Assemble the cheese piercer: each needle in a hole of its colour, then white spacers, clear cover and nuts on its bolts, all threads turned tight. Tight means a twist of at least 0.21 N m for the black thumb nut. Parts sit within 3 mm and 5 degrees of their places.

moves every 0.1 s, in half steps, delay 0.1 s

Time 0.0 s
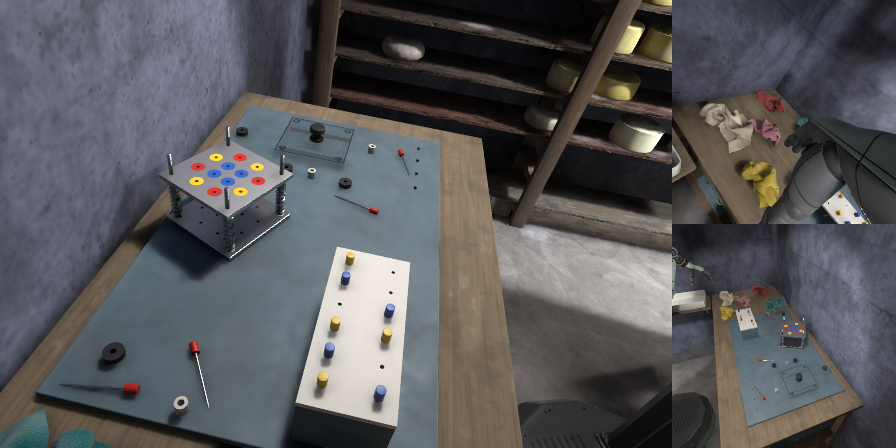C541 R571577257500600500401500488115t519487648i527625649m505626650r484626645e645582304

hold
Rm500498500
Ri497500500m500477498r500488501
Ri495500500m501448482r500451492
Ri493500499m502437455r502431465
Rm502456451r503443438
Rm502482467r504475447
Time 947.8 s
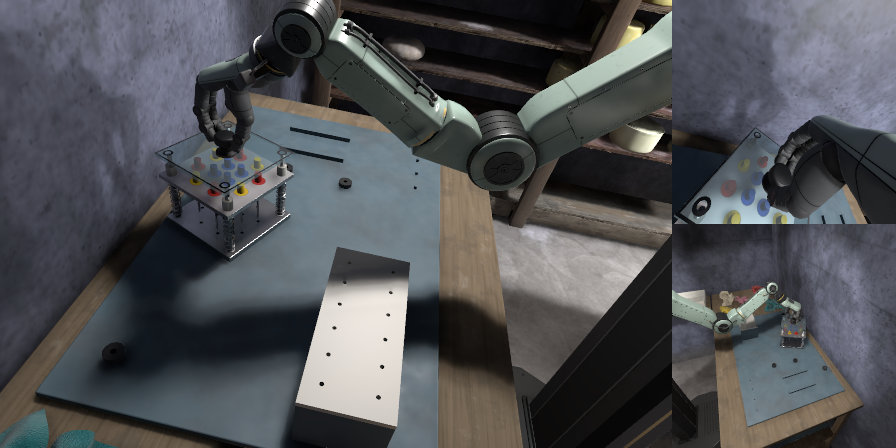C541 R465604421494600504420493559029t520528649i531577650m508575650r487552567e573585398

hold
hold
R500504500
R500506500
hold
Rm499488495
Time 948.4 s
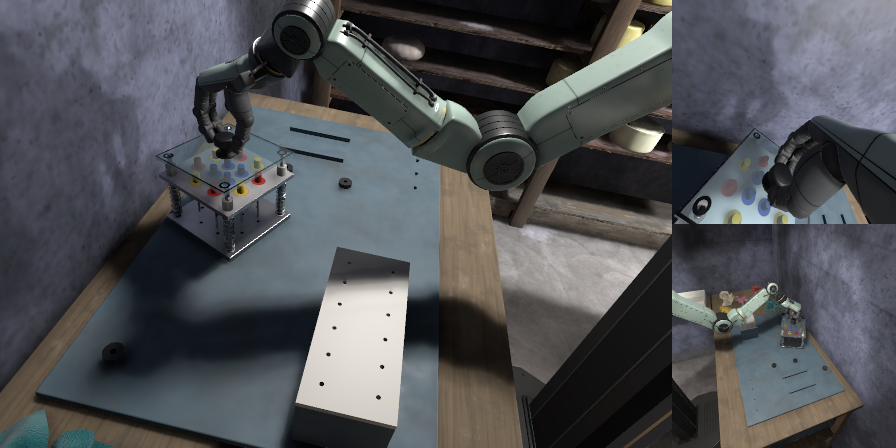C541 R465604421495600504420493559029t520529648i531577650m508576650r487552567e573585398

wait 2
R502496499
R502488499
R500482500
R500480500
R500484500
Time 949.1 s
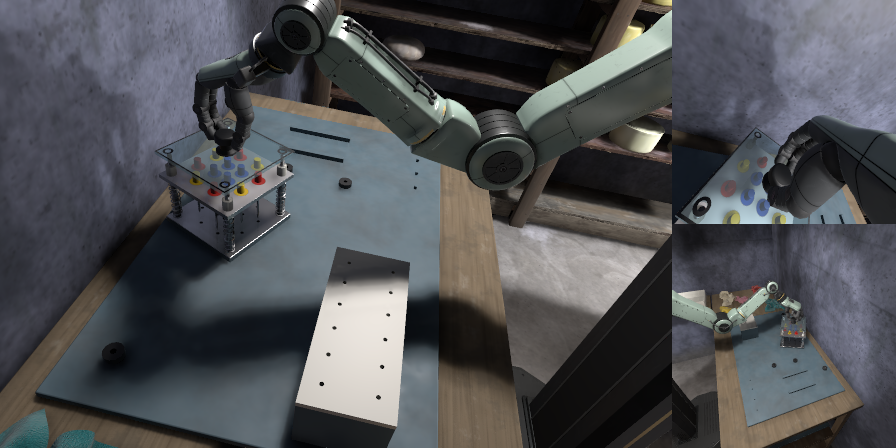C541 R465602421494600504420493559029t520528649i531576650m508575650r487552567e572585398

hold
hold
hold
R500502500500496500500
R500504500500492500500
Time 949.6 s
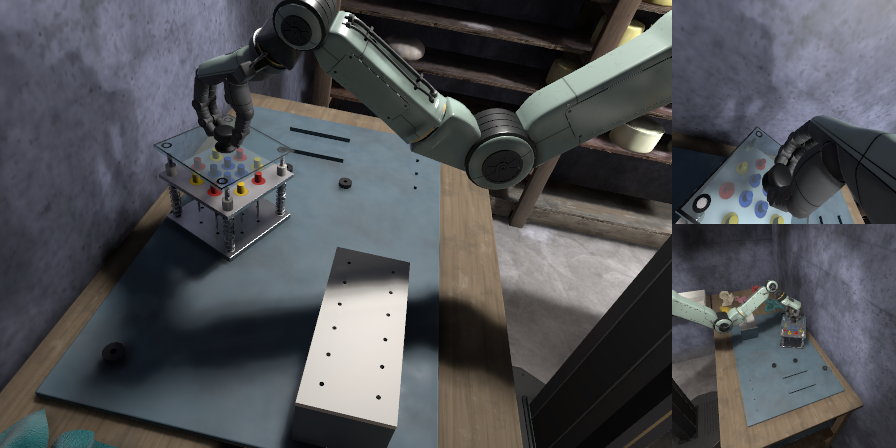C541 R465601421494600504419493559028t521528649i531576650m508574650r487552567e572584398

R501502502500494500500
hold
Rt500519495m500490495
hold
hold
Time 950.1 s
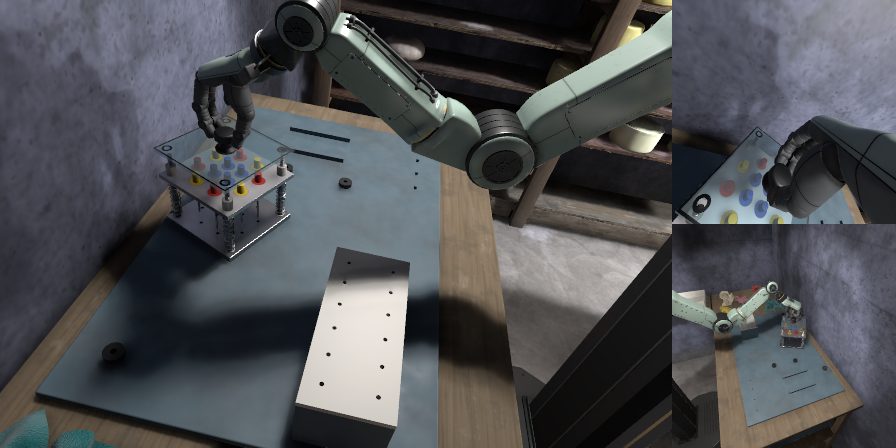C541 R465602421494600504417493556028t521528649i531576650m508574649r487552567e573585398

R502502499
R500506500
R500508500
R500506500
R502506499
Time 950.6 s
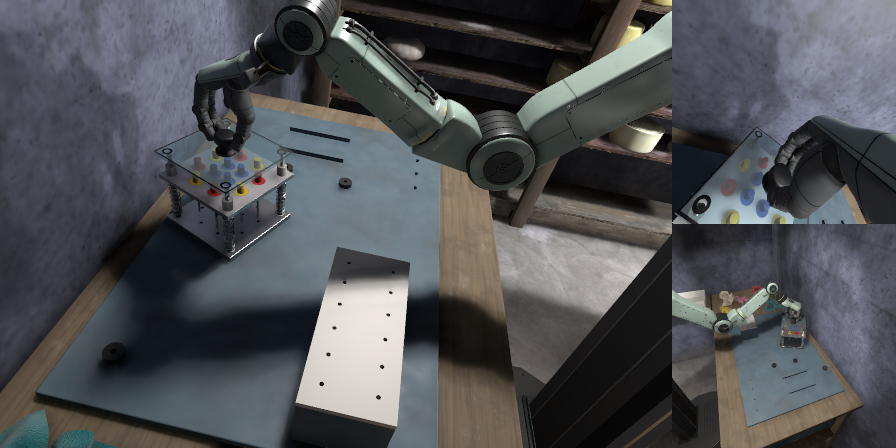C541 R465603421494600504417493556029t520527649i531576649m508574649r487552567e573585398

R500508500
hold
Rt500520495i499493498
hold
hold
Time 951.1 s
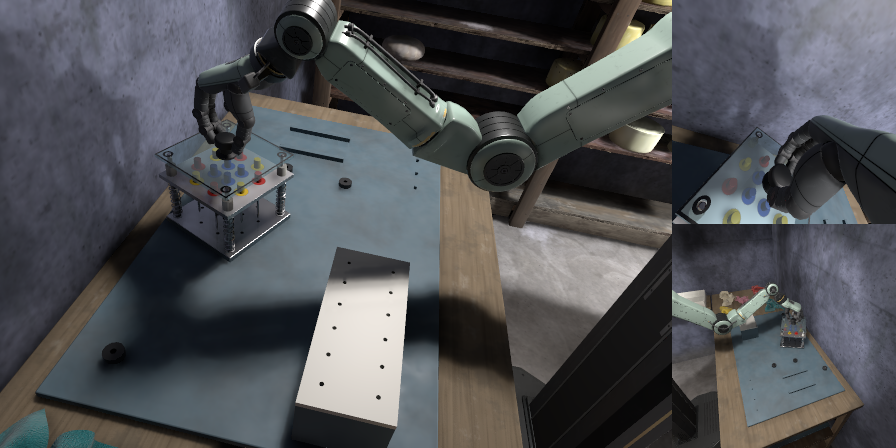C541 R465605421494600504417493556029t520527649i531576649m508574649r487552567e574586398

hold
hold
R500508500
R502518499
R502520499
R500514500
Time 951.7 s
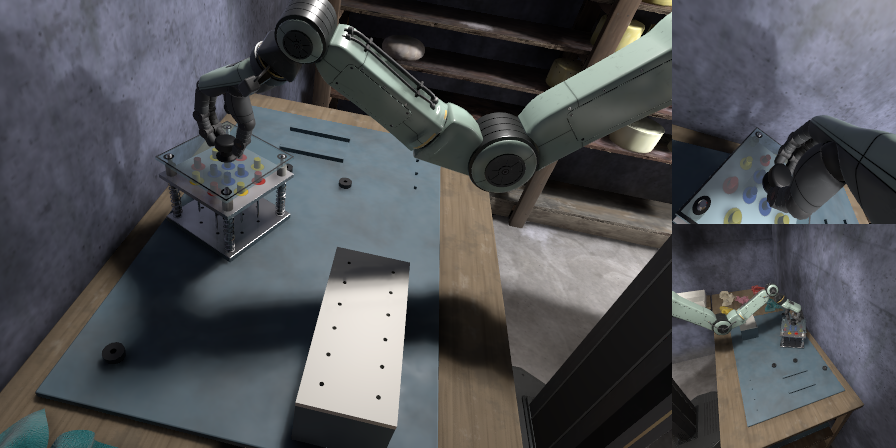C541 R465606421494600504417493556028t520527649i531576649m508574649r487552567e574586398

R497506500
R496502498
R498500497
R499500496500498500500
R502500496
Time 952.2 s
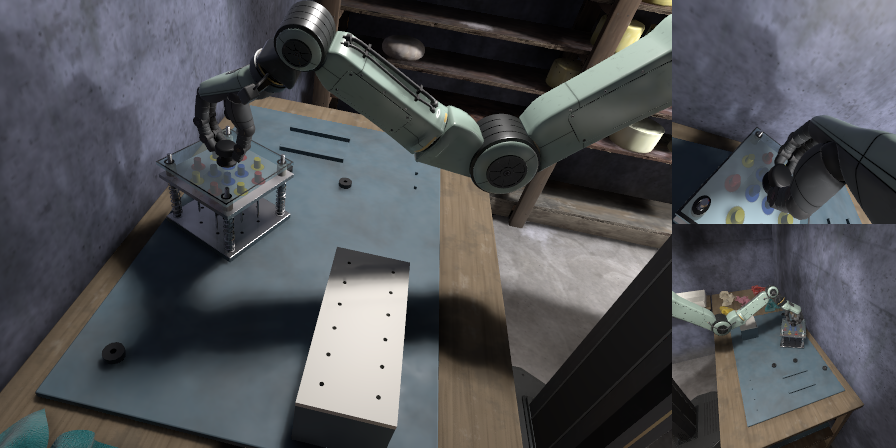C541 R465608421494600504418493556029t520527648i531576649m508574649r487552567e575587398

R505500496
R503500498
R501500502t499519495
R501500504
R498500504
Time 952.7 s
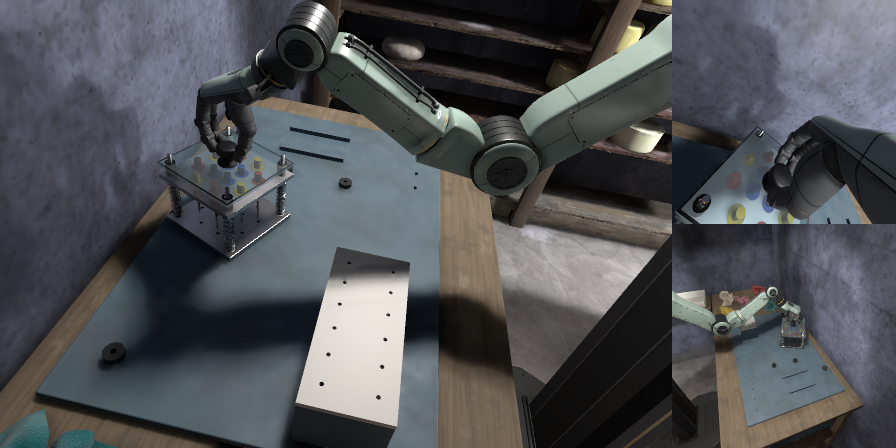C541 R465609421494600504417493556028t520527648i531576649m508574649r487552567e575587398

R497500502
R496498501
R496498498
R496500495
hold
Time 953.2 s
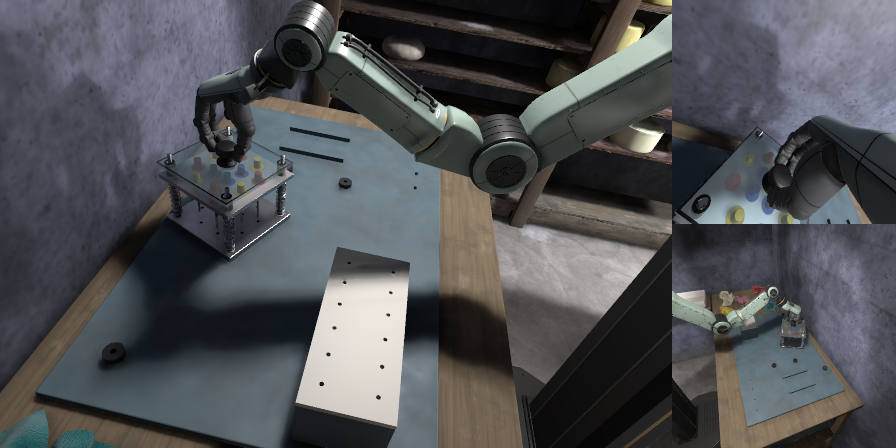C541 R465609421494600504417493556029t520527648i531576649m508574649r487552567e575587398

R501500494
hold
R502500496
R502500499
R500500500
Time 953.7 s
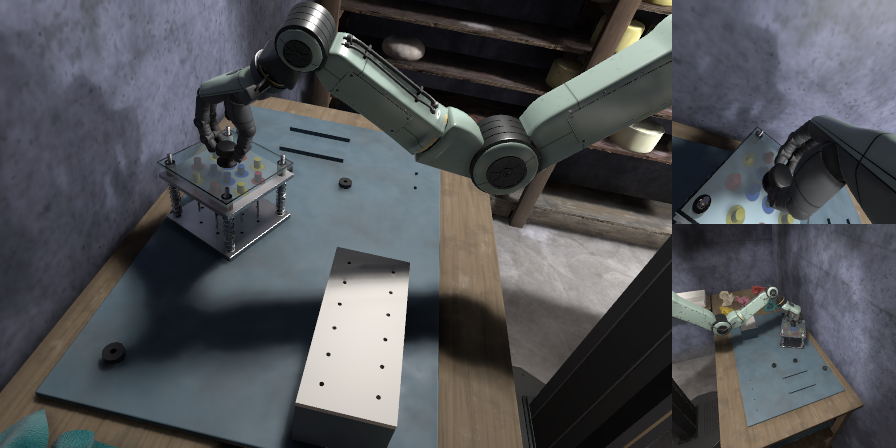C541 R465609421494600504417493556028t520527648i531576649m508574649r487552567e575587398

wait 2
Rt499510498i499496499m500495498
Rt500501500i500499500m500499500
Rt500499500i500501500m500501500
hold
Rt500500499i500501500m500501500
Rt500499500i500501500m500501500
Rt500496500i500505500m500505500r500500501
Rt500494500i500509500m500512500r500498505
Rt500497500i500508500m500511500r500497508
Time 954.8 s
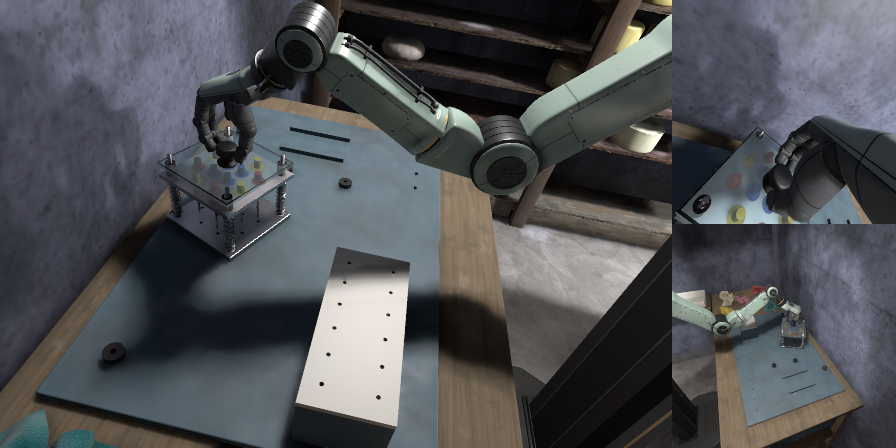C541 R465609421494600504417493555038t520523648i531581650m508579649r487552568e575587398

Rt500501500m500506500r500497508
Rr500499506
Rt500503500r500500504
Rt499503500
hold
R500490500r500500501
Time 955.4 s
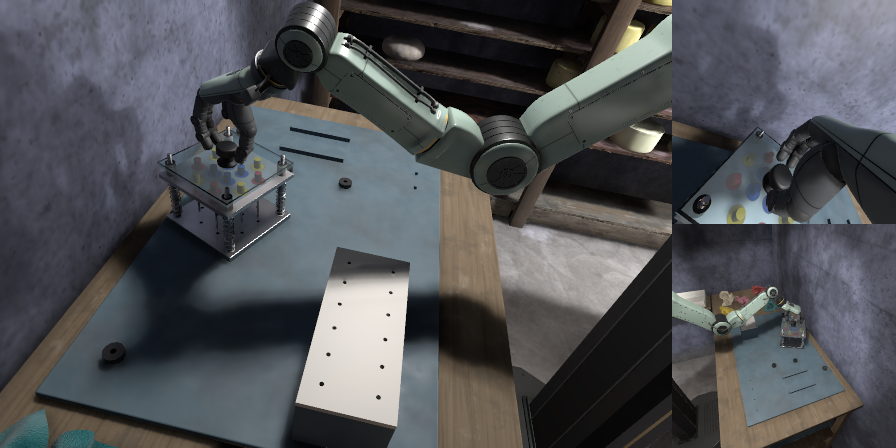C541 R465609421494600504417493555045t520523648i531587650m508588649r487549579e575587398

R500474500
R500464500
R501464502
R510474507
R526486515
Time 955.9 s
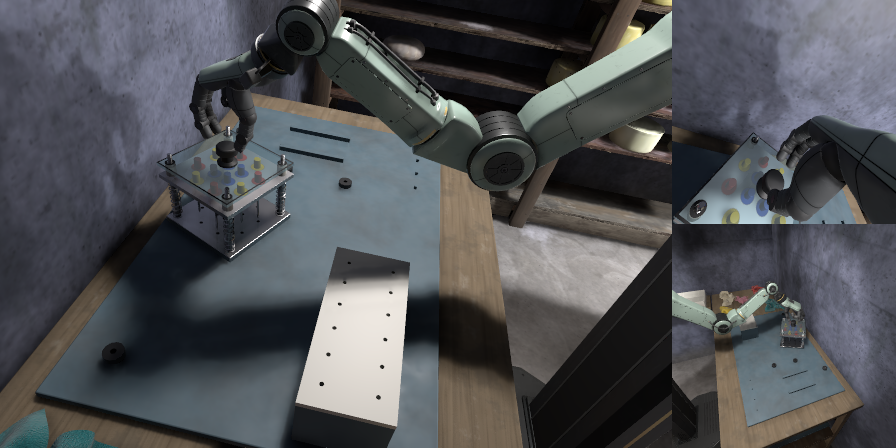C541 R465602421494600504417493555044t519525648i531587650m508588649r487549580e573585398

R548502527
R567516539
R578526547500498500500
R580530547
R580534547
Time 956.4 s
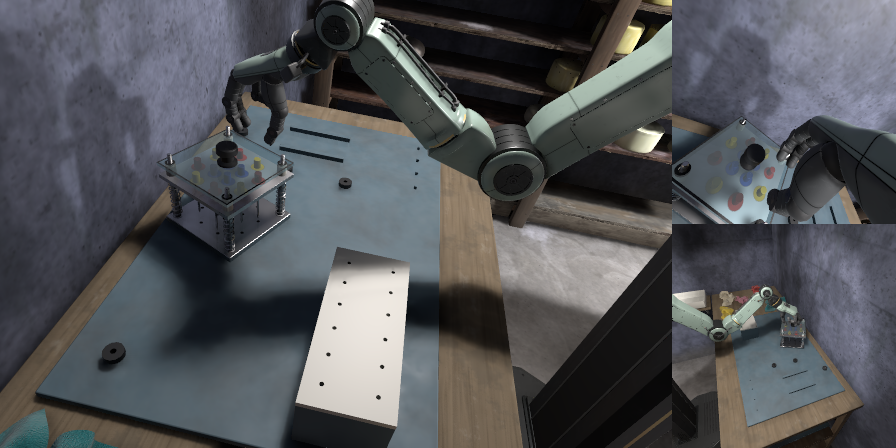C541 R479604429493600504417492555044t519525648i531587650m508588649r487549580e583594402

R579538545
R579540545500498497500
R579540545
R578542547
R576544545500500500500
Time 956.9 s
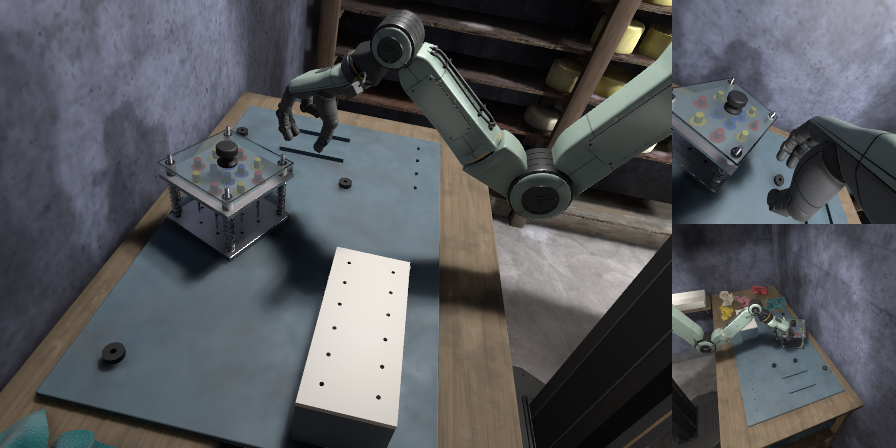C541 R502614443494600504416493554044t519525648i531587650m508588649r487549580e603604405

R574546542
R568548541499498498500
R555546534
R537538522
R520526510i500501500
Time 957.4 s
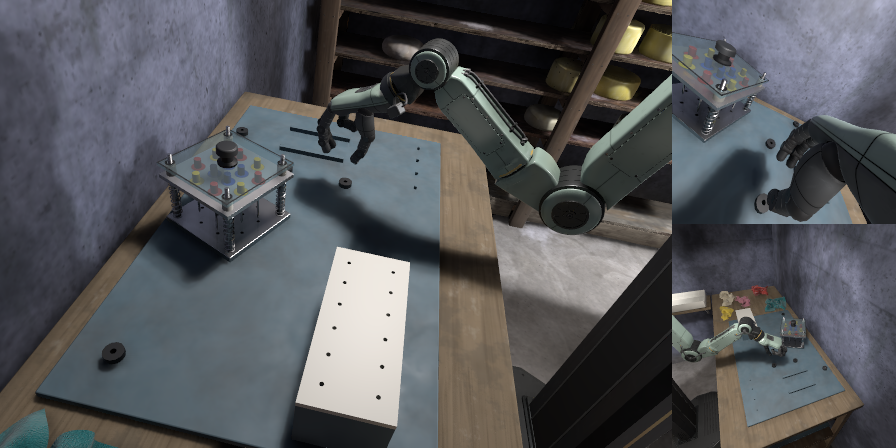C541 R521627454494600503415493553044t519525648i531587650m508588649r487549580e620610404

R507512502
hold
hold
R500516500i500499500m500499500
R501534502t501502500i499499500
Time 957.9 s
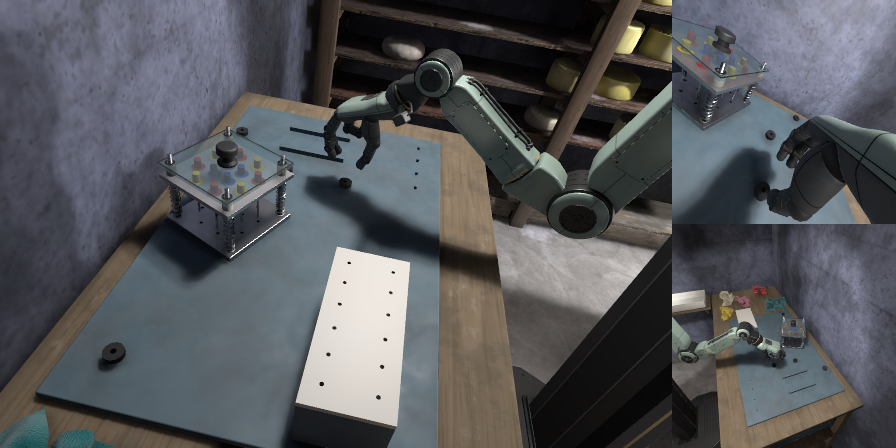C541 R524630456494600503415493553044t519525648i531588650m508588649r487549580e623611403

R501542502t501508499i499496499m500497499r500500497
R500544500t500500501i499500500m501500500r500499500
R502542499t500505500i500497500m500497500r500500499
R500536500501500502500t500497501i501501501m500501501r500500501
R500526500
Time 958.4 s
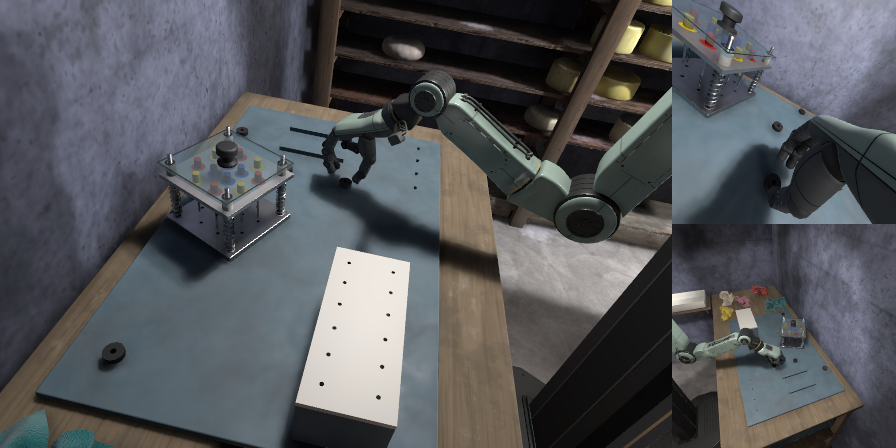C541 R524641456495600503415494553038t520528649i530586649m508586649r487548579e626612402

R502518499r500500501
R500510500i500501500
hold
hold
hold
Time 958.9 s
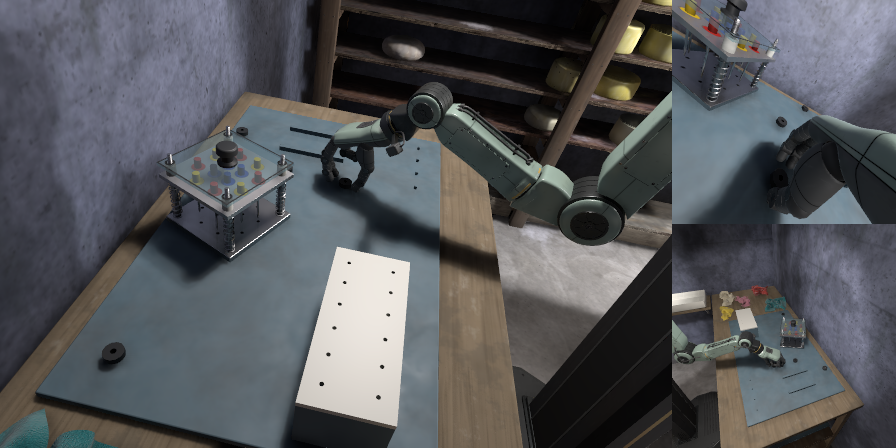C541 R524645456494600504415493553042t520526649i531587650m508587650r487548580e627612401

Rt500505500i500496500m500496500
Rt500506500i500495500m500495500
Rt500506500i500495500m500495500
Rt500505500i500495500m500495500
Rt500505500i500495500m500495500
Rt500505500i500495500m500495500
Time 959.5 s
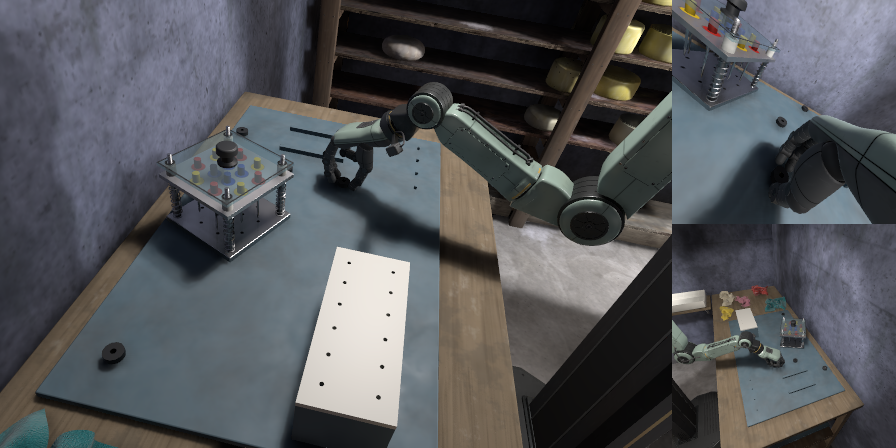C541 R524645456494600504415493553027t520533649i531580650m508580650r487548580e627612401

Rt499505500i500495500m500495500
Rt499500500i500494500m500500499
Rt500504499i499499500m500498499
Rt501508498i499499499m500497499r500500499
Rt501513497i499497499m500495499r500500496
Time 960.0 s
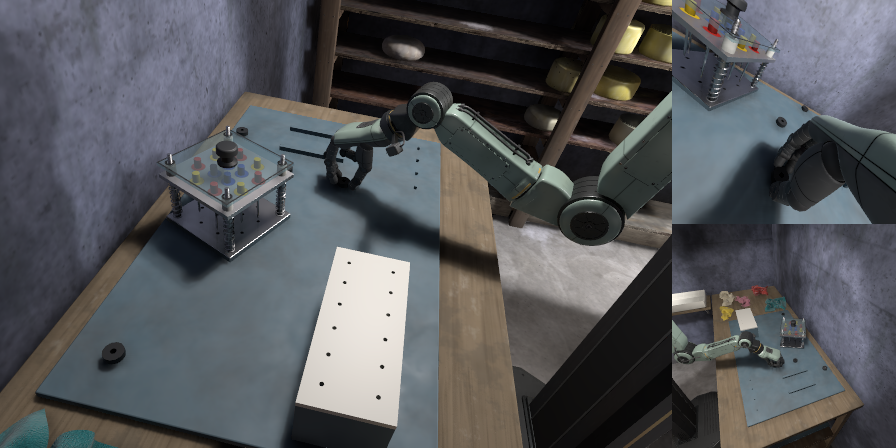C541 R524645456494600504415493553022t519535649i531575651m508577650r487548579e627612401

Rt501510498
R502492499t501508498r500500496
R500476500r500500497
R497460500r500500497
R494446495500498500500r500501497
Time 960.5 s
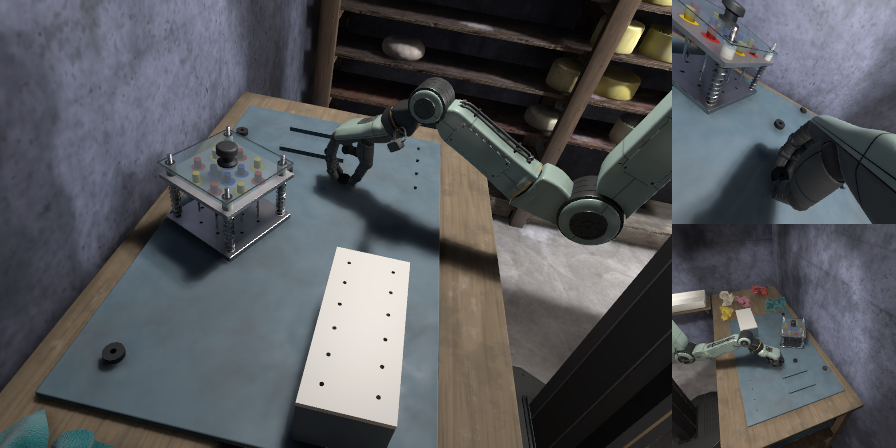C541 R524642456494600504415493553021t520536649i531576650m508577650r487548574e627612401

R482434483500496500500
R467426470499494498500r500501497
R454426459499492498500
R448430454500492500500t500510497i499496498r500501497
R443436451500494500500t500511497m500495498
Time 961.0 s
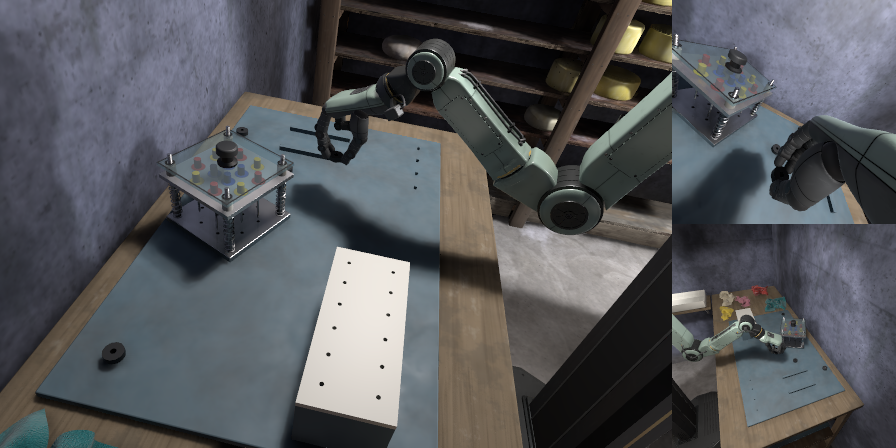C541 R516623448494600504413493548021t520536649i531575650m508577650r487550569e618610404

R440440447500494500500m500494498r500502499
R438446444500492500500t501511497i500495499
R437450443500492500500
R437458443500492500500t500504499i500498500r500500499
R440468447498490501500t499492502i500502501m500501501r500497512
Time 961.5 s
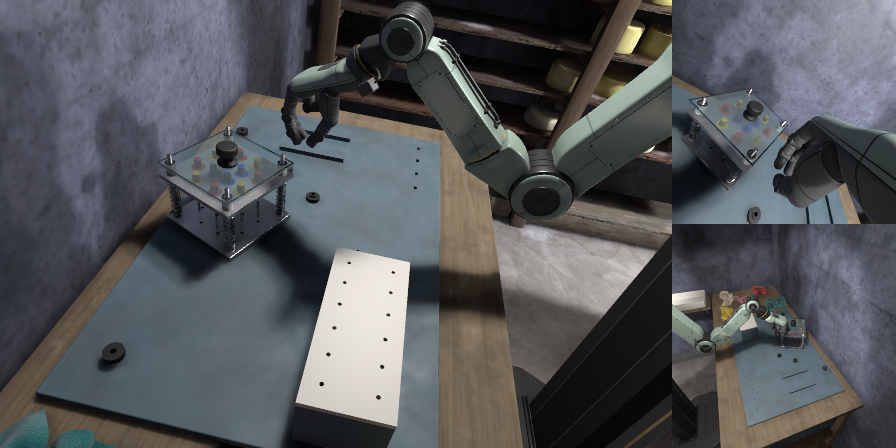C541 R499607433494600504410493542005t521547646i530571649m508571648r487552568e600604404

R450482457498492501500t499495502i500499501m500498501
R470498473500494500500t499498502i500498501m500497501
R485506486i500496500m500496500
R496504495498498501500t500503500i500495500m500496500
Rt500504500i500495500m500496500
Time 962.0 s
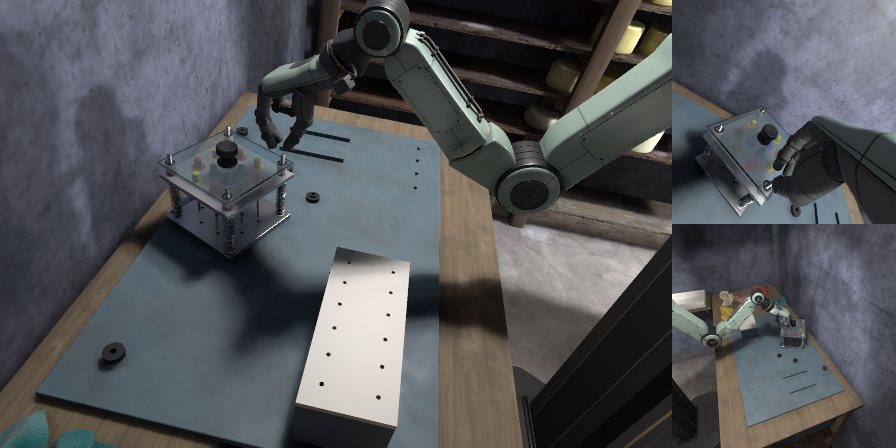C541 R489605424494600503407493537006t519543648i530568650m508568649r487549580e592599402

R501500502t500504500i500495500m500496500
Rt500498500i500501500m500503500
R500506513t500494500i500508500m500507500
R500514530t500490500i500512500m500510500
R502524553t500489500i500512500m500511500
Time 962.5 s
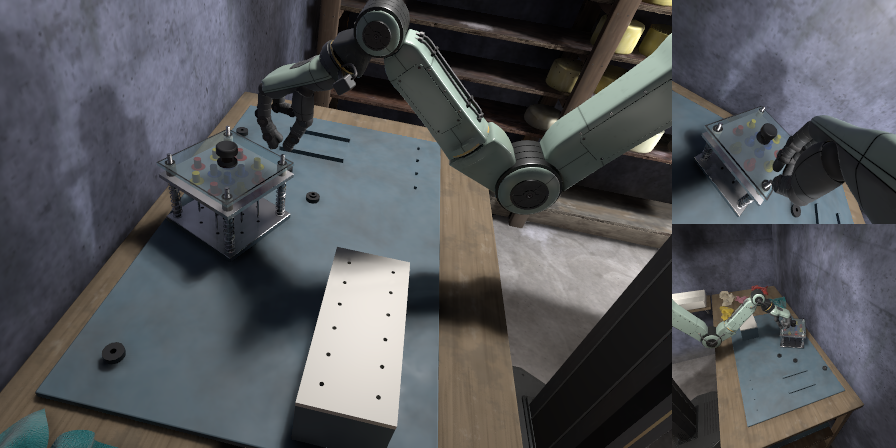C541 R489606426494600503407493537008t520542648i530569650m508570649r487549580e592599402

R503532570t500489500i500511500m500511500
R503538580t500489500i500511500m500511500
R501540582t500492500
R503542580
R502544579
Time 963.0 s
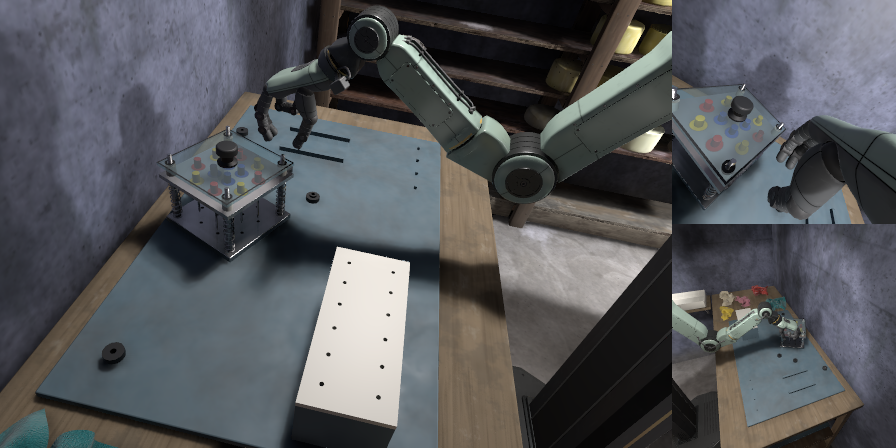C541 R489616447494600502407494537040t519527648i530586650m508586649r487549580e594599410

R502546576
R502546569
R502542549
R502534529
R501520512
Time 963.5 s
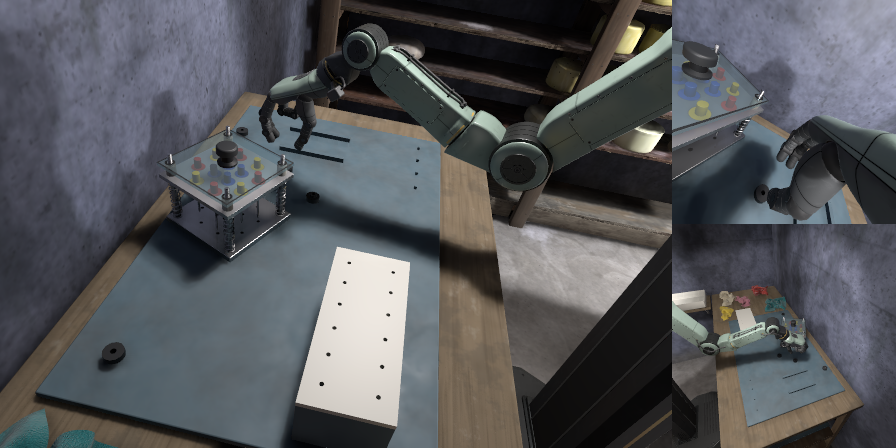C541 R490628464494600502407494537041t519526648i530586650m508586649r487549580e595598417

hold
hold
hold
R500518500
R500534500
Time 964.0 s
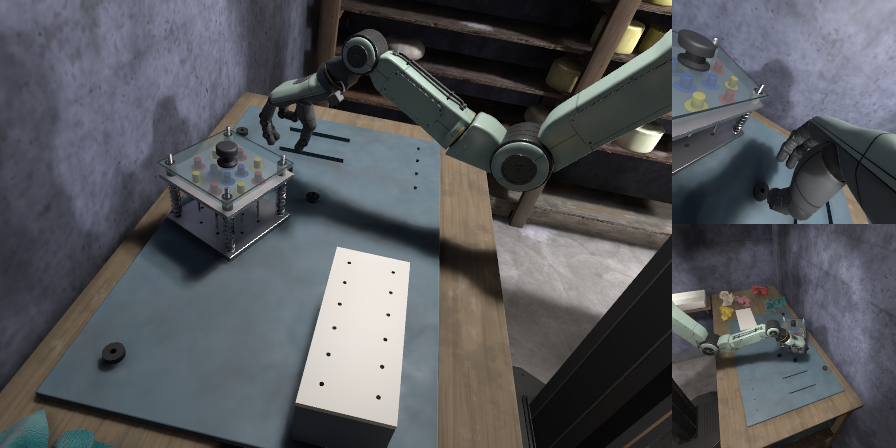C541 R490630465493600503407493537041t519526648i530586650m508586649r487549580e596598417

R502544499
R503544500
R501540502
R500534500
R500526500
